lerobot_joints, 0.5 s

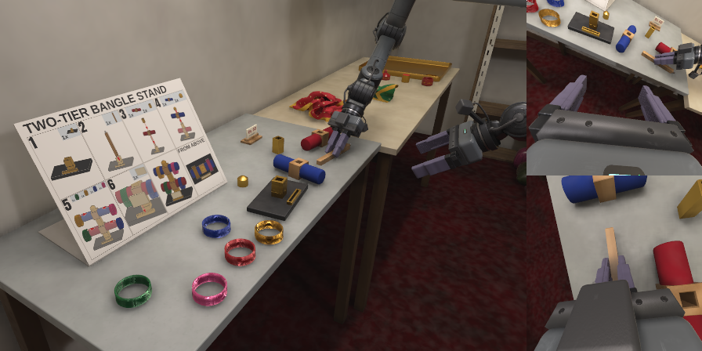R joints -17 31 -32 104 2 -34 25, 391 -172 19, 63 23 -74, 34 -94 0, 16. L joints -10 46 -20 112 -37 -9 -140, 403 158 139, 45 -68 -58, -77 -62 15, 94. Torso joints 577. Base. Camera 1122 706 532, -43 -77 -47, -88 48 1
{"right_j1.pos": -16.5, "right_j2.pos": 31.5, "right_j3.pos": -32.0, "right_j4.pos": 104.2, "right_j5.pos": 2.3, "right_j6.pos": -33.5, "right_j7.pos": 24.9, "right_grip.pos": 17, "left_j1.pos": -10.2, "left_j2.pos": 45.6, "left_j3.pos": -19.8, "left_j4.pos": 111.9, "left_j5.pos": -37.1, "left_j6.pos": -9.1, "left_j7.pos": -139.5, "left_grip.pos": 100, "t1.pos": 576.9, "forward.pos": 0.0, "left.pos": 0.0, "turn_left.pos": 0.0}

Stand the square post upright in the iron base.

{"right_j1.pos": -16.5, "right_j2.pos": 32.5, "right_j3.pos": -31.8, "right_j4.pos": 106.2, "right_j5.pos": 1.4, "right_j6.pos": -35.2, "right_j7.pos": 24.6, "right_grip.pos": 0, "left_j1.pos": -10.2, "left_j2.pos": 45.5, "left_j3.pos": -19.8, "left_j4.pos": 111.8, "left_j5.pos": -37.1, "left_j6.pos": -9.1, "left_j7.pos": -139.6, "left_grip.pos": 100, "t1.pos": 576.9, "forward.pos": 0.0, "left.pos": 0.0, "turn_left.pos": 0.0}
